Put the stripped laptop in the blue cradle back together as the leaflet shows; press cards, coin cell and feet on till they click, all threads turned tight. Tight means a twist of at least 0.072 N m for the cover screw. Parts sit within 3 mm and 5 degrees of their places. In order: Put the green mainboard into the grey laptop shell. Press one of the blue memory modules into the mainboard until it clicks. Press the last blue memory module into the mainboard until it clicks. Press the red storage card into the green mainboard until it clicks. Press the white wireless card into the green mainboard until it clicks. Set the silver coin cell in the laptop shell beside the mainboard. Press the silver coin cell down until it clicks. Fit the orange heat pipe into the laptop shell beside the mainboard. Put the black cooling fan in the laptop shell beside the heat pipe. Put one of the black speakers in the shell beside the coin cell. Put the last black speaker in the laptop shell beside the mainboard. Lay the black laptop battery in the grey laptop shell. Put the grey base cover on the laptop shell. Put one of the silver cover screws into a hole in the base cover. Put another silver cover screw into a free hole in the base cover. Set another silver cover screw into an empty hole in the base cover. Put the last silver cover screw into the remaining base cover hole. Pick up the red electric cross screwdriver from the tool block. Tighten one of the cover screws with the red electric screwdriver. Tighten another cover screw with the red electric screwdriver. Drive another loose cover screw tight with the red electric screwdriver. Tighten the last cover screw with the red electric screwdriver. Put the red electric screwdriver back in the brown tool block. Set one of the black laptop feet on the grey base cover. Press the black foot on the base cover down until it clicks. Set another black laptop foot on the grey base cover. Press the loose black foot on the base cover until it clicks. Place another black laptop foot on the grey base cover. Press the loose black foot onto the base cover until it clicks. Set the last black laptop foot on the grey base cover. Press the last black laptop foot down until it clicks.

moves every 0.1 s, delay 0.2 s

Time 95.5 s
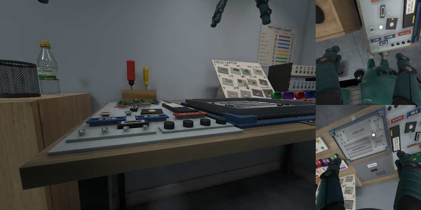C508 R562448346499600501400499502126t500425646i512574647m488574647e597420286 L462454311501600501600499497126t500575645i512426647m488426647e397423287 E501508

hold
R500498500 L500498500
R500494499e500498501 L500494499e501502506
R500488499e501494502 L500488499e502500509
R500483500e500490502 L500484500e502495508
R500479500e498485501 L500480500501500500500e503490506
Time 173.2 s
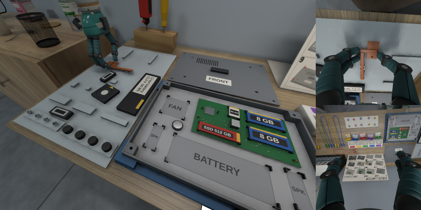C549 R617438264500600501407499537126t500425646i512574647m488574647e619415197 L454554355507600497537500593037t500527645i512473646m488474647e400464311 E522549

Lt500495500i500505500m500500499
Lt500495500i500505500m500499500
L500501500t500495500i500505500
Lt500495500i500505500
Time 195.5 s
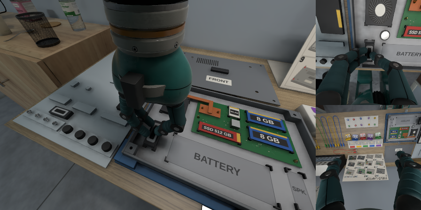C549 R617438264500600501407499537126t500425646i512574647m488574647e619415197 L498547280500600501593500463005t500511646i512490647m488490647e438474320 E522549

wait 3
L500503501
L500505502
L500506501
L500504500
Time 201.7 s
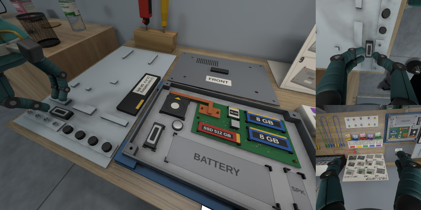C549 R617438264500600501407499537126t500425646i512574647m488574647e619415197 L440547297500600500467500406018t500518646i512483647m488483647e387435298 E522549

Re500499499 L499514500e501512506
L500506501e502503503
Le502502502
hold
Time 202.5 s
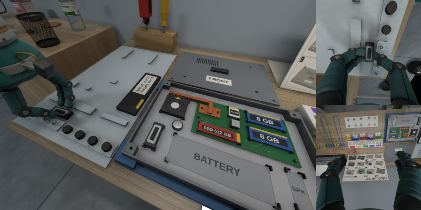C549 R617438264500600501407499537126t500425646i512574647m488574647e619415197 L439554297499600501467501406012t500515646i512486647m488486647e389440301 E522549

Lt500494500i500505500m500506500
Lt500494500i500505500m500507499
Lt500499500i500501500m500507499
Lt500495497i500504498m500505497
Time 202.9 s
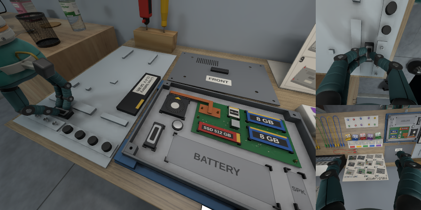C549 R617438264500600501407499537126t500425646i512574647m488574647e619415197 L439553297499600501467501406004t500511647i512489647m488490648e389440301 E522549

Lt500491495i500506497m500508496
Lt500488494i500509496m500510495
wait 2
Le497505498
Le492509495
L500502499e488512493
Le488515492
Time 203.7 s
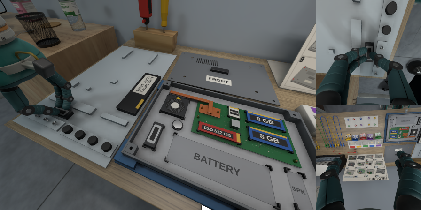C549 R617438264500600501407499537126t500425646i512574647m488574647e619415197 L439553297499600501467501406005t500511646i512489647m488490647e387442300 E522549

Le489512493
Le490512493
Le491513493
Le492511494
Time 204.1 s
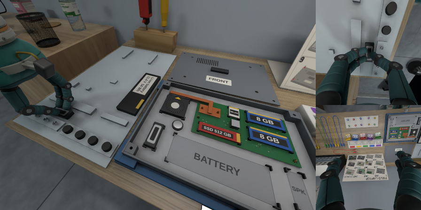C549 R617438264500600501407499537126t500425646i512574647m488574647e619415197 L439553297499600501467501406005t500511646i512489647m488490647e382447297 E522549

Le493512494
L501502500e493511495
Le493510495
Le493512494
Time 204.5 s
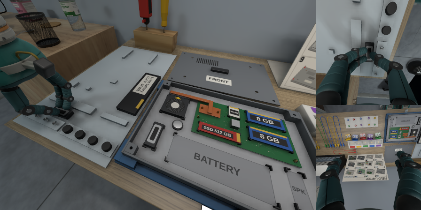C549 R617438264500600501407499537126t500425646i512574647m488574647e620415197 L439553297499600501467501406005t500511646i512489647m488490647e380450295 E522549

L500502499e493511494
Le494511494
Le494511494
Le493512493
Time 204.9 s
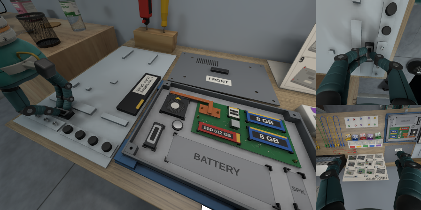C549 R617438264500600501407499537126t500425646i512574647m488574647e619415197 L439553297499600501467501406005t500511646i512489647m488490647e377456291 E522549

Le492514492
Le494513493
L500502500e494513493
L500502500500499499500e494514491
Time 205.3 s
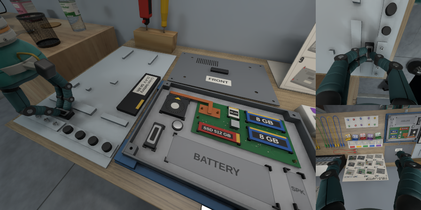C549 R617438264500600501407499537126t500425646i512574647m488574647e619415197 L439554297499600501467501406005t500511646i512490647m488490647e374460289 E522549

Le493517489
Le494520489
Le494522488
Le496523488
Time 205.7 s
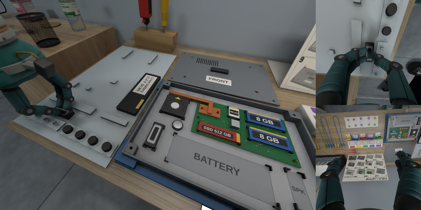C549 R617438264500600501407499537126t500425646i512574647m488574647e619415197 L439553297500600501468501405005t500511646i512490647m488490647e371467284 E522549

L500502500e496525486
Le496529484
L500497500e497521487
L500489500e499503496
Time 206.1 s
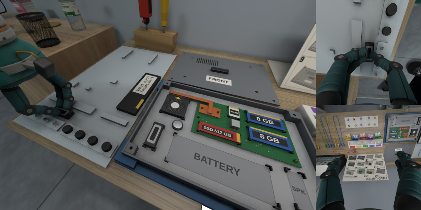C549 R617438264500600501407499537126t500425646i512574647m488574647e619415197 L439554297500600501468501405005t500511646i512490647m488490647e369478278 E522549

L509479499500497500500
L524472496500492500500e515518515
L536476494500489500500e530552516
L540487493500488500500e541560519
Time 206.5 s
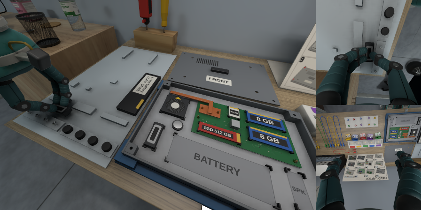C549 R617438264500600501407499537126t500425646i512574647m488574647e620415197 L441549297500600501469501405005t500511646i512490647m488490647e369479278 E522549

L541495493500488500500e543538528
L545497493500486501500e547517538
L554498490499481500500e557508543
L561500487499477500500e567503543
